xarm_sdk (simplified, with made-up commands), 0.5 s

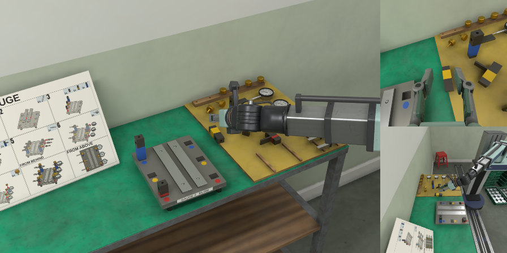R 433 -637 106, -9 -83 -55, -97 20 -14, 41. Base. Camera 1013 339 926, -35 -72 -60, -89 45 -3
arm.set_servo_cartesian([433.1, -637.3, 106.2, -165.4, -55.6, -113.8])
arm.set_gripper_position(362)
base.move(0.0, 0.0, 0.0)

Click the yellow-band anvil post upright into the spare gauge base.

arm.set_servo_cartesian([432.5, -636.7, 69.0, -179.8, -59.9, -96.3])
base.move(-0.2, 0.1, 0.0)
